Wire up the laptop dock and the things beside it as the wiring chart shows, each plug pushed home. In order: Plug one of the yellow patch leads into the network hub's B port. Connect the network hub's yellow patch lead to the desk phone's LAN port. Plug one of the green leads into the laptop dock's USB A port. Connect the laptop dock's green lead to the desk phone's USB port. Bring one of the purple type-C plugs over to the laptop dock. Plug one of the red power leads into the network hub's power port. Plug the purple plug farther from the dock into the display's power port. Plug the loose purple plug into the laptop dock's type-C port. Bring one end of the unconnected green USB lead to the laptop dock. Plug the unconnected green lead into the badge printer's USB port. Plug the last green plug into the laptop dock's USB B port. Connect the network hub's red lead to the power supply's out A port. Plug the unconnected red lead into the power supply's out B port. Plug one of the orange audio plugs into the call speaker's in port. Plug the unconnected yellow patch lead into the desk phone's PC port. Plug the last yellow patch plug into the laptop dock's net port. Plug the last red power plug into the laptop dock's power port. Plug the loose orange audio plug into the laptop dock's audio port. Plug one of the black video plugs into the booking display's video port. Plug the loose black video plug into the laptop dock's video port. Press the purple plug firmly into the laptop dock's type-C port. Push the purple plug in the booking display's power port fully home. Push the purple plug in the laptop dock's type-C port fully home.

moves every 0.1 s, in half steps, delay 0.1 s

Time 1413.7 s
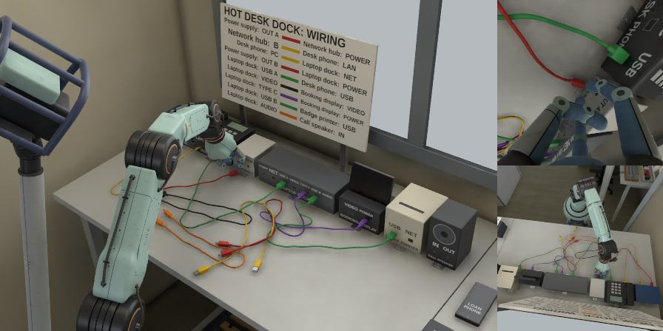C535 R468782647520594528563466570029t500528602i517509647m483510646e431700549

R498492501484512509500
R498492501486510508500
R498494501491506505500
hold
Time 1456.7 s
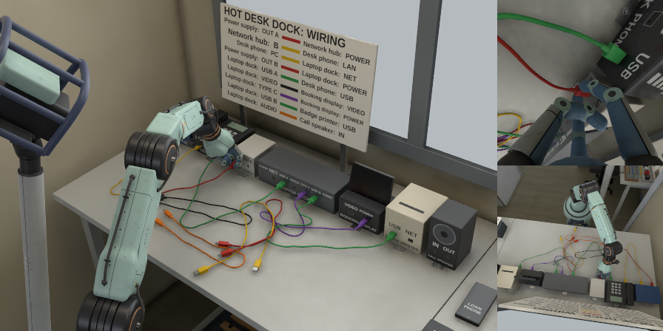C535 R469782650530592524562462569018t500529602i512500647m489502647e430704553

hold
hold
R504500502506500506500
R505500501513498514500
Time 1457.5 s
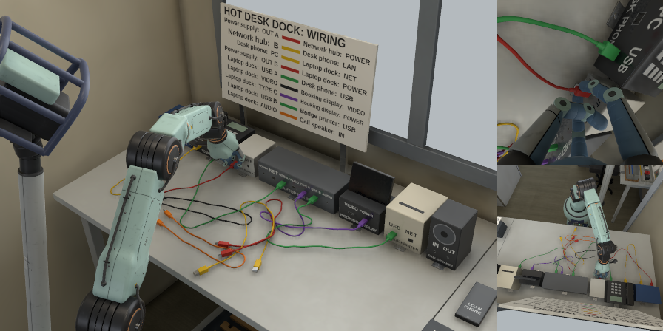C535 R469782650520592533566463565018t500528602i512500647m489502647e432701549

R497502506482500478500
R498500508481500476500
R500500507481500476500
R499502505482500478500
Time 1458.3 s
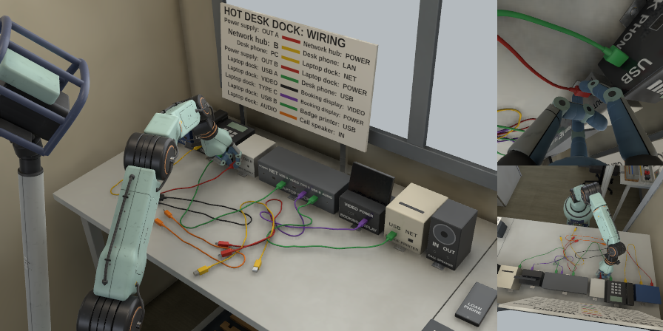C535 R469782650534592521560462570018t500529602i512500647m489501646e428706556

R507500500519500524500
R507500500517498520500
R504500502505498504500
R500500504490500487500
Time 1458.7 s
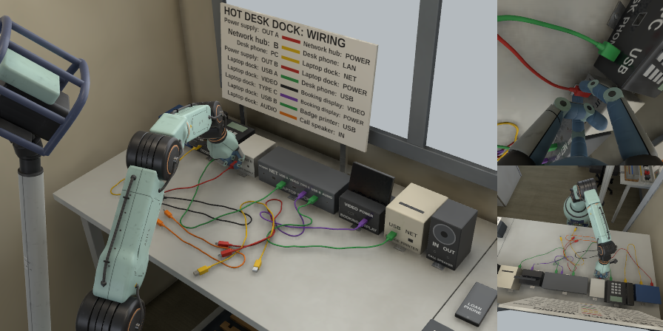C535 R469782650520592533565462566018t500529602i512500647m489501646e432701550

R497502506482500478500
R500500507481500476500
R500500507479500475500
R497500506482500478500
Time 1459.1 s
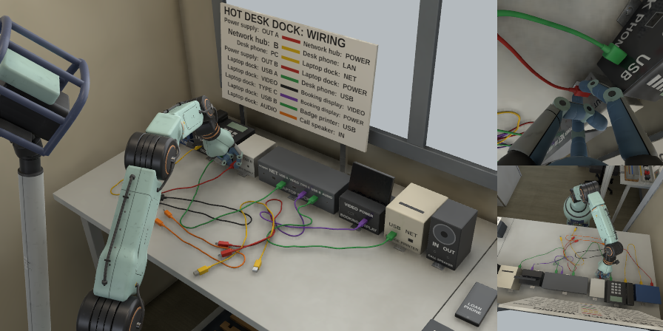C535 R469782650534592521560462571018t500529602i512500647m489501646e429704554

R500500504496502493500
R505500501511502510500
R506500499514500515500
R504500500513498514500
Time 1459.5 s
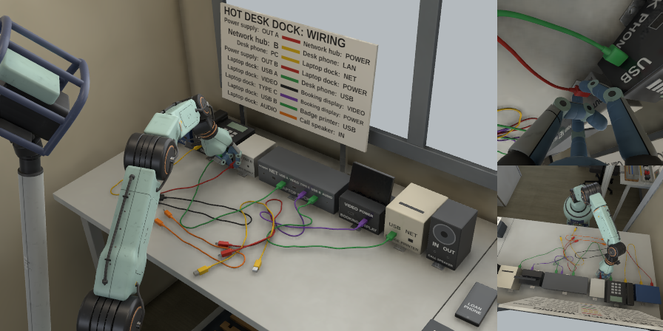C535 R469782650535592520560462570018t500528602i512500647m489501646e428706556

R504502502
hold
hold
hold
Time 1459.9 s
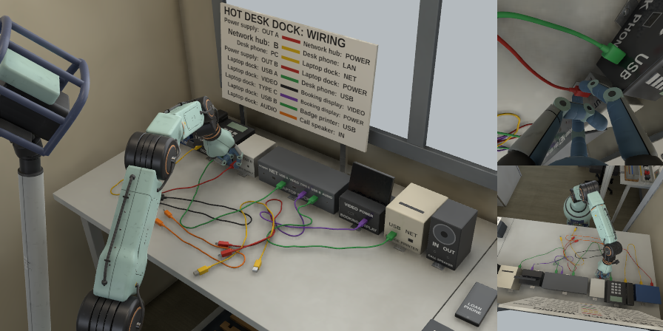C535 R469782650530592524561462569018t500529602i512500647m489501646e430704553

hold
R501500502
R500500500
R500500500500500500500
R500500500
R500500500
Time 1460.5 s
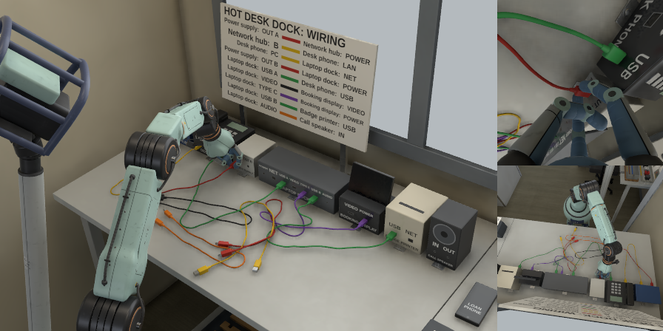C535 R469782650530592524561462569018t500528602i512500647m489502647e430704553

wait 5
R500500500
hold
hold
hold
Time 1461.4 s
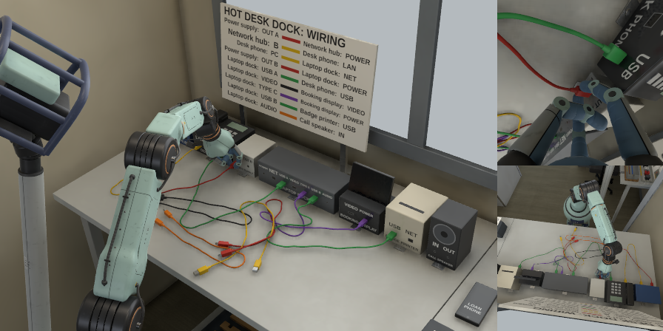C535 R469782650530592524561462569018t500529602i512501647m489503647e430703553

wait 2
Ri510506500m490506500
Ri511506499m489506499
Ri511506498m489506498
Ri506505500m494504500
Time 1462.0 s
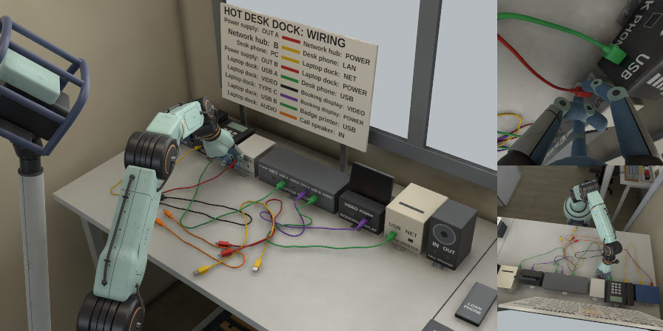C535 R469782650530592524561462569026t500529602i517505647m484506646e430703553

Ri499503501m501502501
Ri495501501m504500501
Ri495500500m505500501
hold
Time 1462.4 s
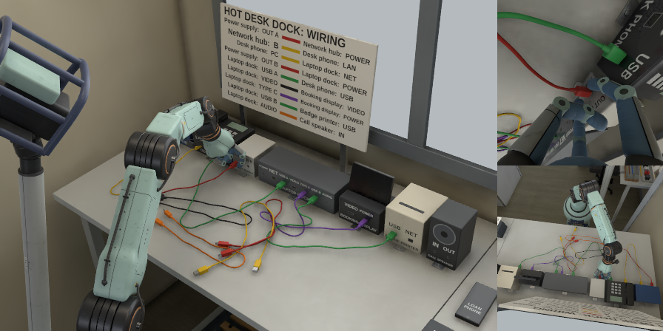C535 R469782650530592524561462569033t500529602i520509647m480510646e430703553

hold
hold
R492500491498498508500
R484502481495496515500
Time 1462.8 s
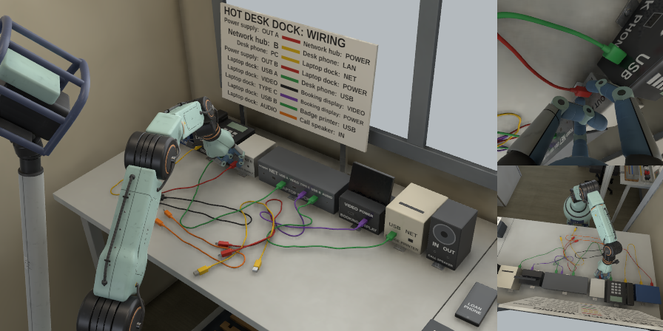C535 R468782650529592524562462569029t500529602i517509647m483510647e430703553

R484502481493494516500
R487502486495494515500
R493500492496498509500i499501500
hold
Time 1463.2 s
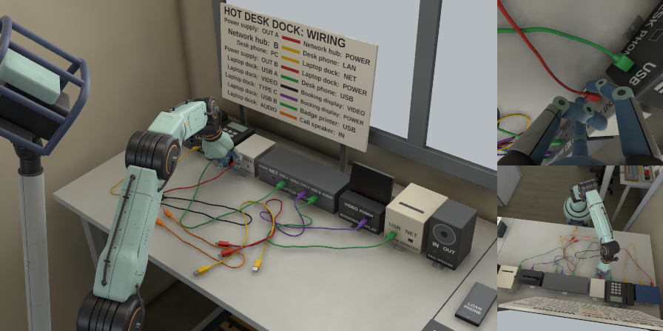C535 R465783646518596522562472573029t500529602i517509647m483510647e431702551

Ri499500500
hold
Ri492495500m508495500
Ri490494500
Ri492495500
